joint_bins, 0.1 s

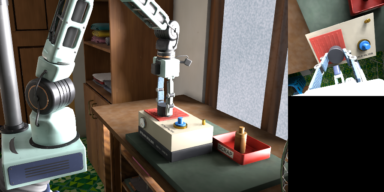R joints 49 19 60 115 -19 57 -158, 433 23 159, 0 1 -100, -3 -100 -1, 55. Torso joints 291. Base. Camera -77 -858 494, 42 87 -28, 90 -43 0

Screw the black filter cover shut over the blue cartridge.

131 124 131 125 133 133 126 83 128 128 128 128
